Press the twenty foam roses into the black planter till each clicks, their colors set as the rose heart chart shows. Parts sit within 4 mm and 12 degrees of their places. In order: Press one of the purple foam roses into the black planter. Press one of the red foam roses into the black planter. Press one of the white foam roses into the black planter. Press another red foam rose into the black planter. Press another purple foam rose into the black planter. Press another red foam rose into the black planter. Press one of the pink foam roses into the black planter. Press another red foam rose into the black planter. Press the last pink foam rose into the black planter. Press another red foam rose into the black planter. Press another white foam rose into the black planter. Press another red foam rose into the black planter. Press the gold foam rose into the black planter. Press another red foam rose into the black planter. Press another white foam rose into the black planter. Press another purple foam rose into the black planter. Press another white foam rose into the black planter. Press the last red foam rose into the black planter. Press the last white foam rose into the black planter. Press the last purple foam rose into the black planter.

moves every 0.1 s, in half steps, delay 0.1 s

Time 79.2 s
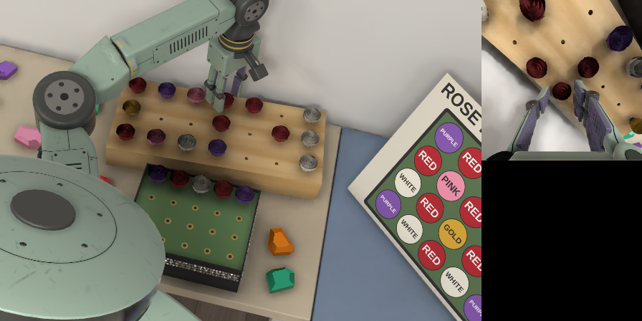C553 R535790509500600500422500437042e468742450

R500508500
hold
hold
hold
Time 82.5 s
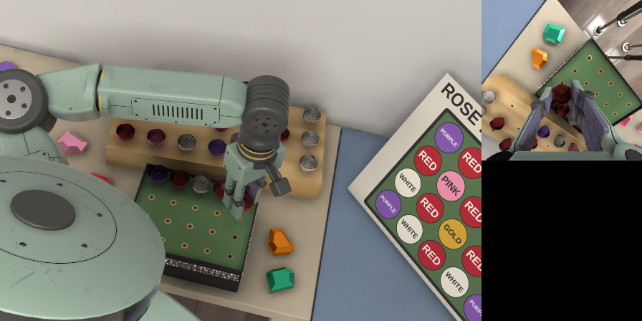C553 R543780441500600500417500444031e453731441

R499518502
R498526499
R498530499
R500534500500500500500
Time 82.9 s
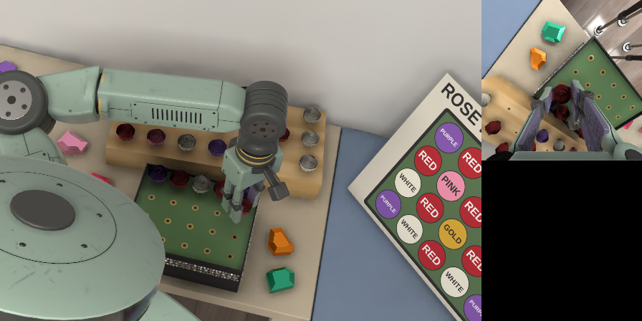C553 R542784441500600500417500444031e453732441

R500530500
R500522500
R500512500
R500506500
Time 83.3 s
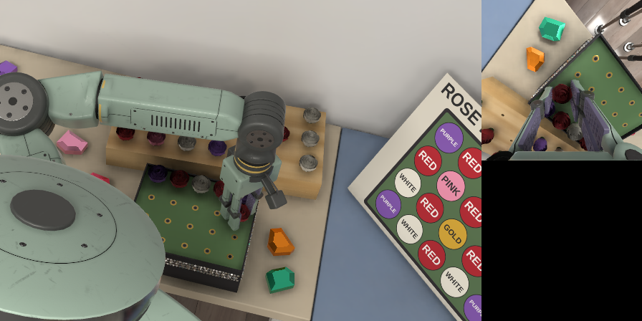C553 R543789441500600500417500444031e452735442

hold
hold
R500504500500500500515
R500502500500500500511
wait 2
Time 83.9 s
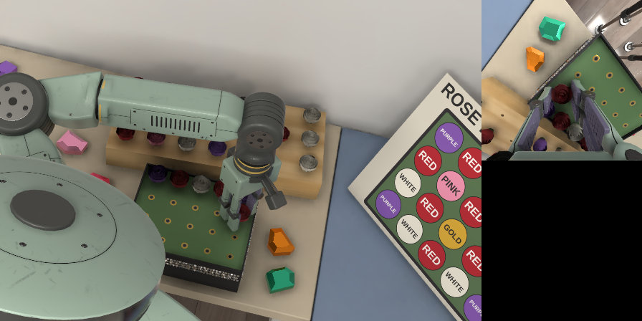C553 R542789441500600500417500444037e452735442

hold
R500494500
R500476500
R501454503
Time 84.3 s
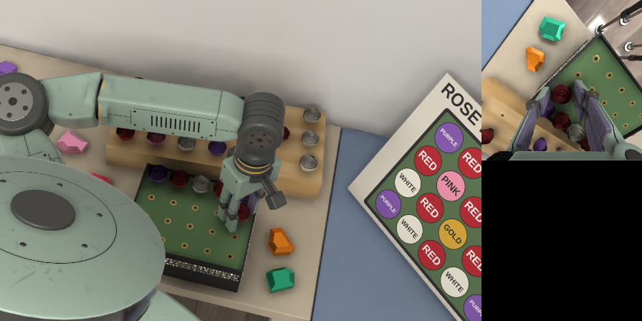C553 R542789441500600500417500444042e452735442

R497438512
R490438529499498502500
R480454558499496502500
R474472584
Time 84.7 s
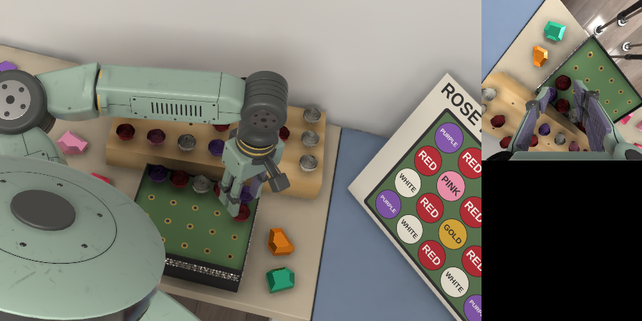C553 R542778443500600500417500444042e453731440

R470492599500496500500
R468498606
R467502604500498500500
R466502605502498501500
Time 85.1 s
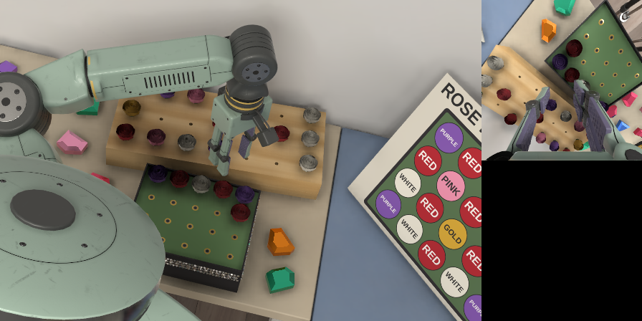C553 R536774462500600499419500442042e451733441

R467502604503496499500
R467502604
R468500606502496501500
R469502605
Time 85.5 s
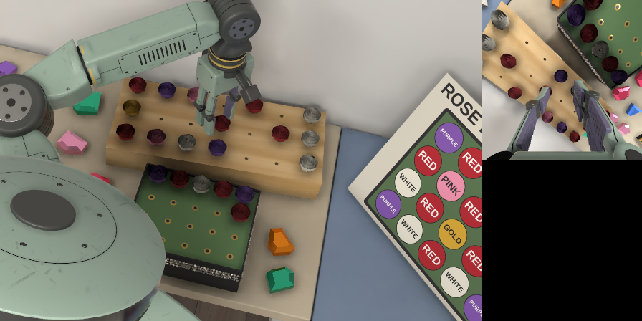C553 R530774481500600499420500440042e452736442

R470508603502496501500
R469518598
R479540571
R489558542504498500500
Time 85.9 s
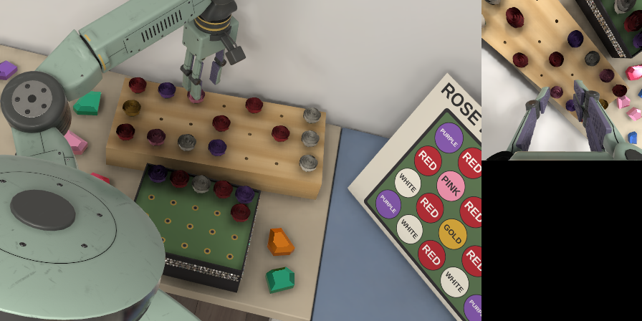C553 R522775505500600498422499438042e459738446

R496556519
R499538506
R500518500
hold
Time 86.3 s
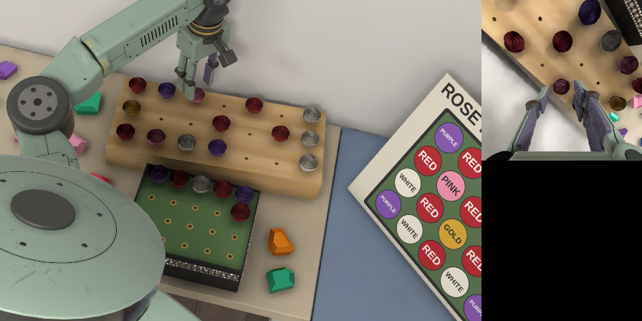C553 R521785510500600500422500437042e459743447

hold
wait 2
R500514500
R502528501
R500534500
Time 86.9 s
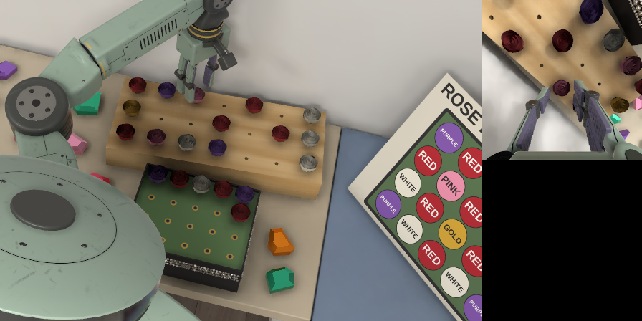C553 R521787510500600500422500437042e458744447

R501526498500498500481
R501516498
R500508500500500500500
hold
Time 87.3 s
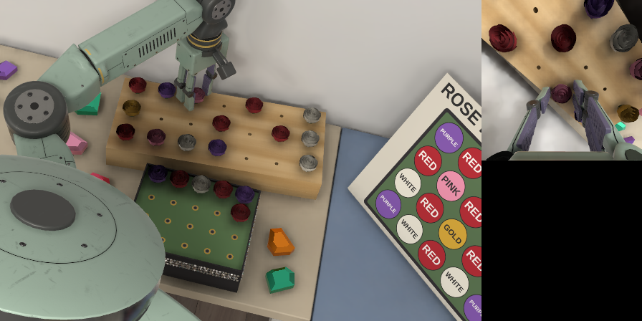C553 R521792510500600500423500437038e457746448

hold
hold
hold
R500496500
